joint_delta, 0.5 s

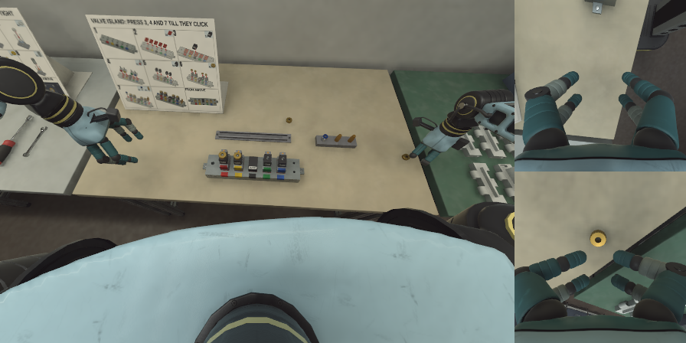R joints 70 89 -94 80 -93 73 -132, 345 -603 34, -13 -9 -99, 57 -82 0, 29, tips 19 -23 109, 19 22 109, -19 22 109, -19 -23 109. L joints 100 87 -101 119 101 -82 31, 388 320 166, 0 -22 -98, -100 2 0, 58, tips 19 37 131, 19 -37 131, -19 -36 131, -19 37 131. Torso joints 717. Base. Camera 111 -6 573, 39 -4 -92, -9 -100 0

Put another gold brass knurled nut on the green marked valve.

R470477482480508453505501t500500500i500500500m500500500r500500500 L500500500500500500500501t500500500i500500500m500500500r500500500 B500500500
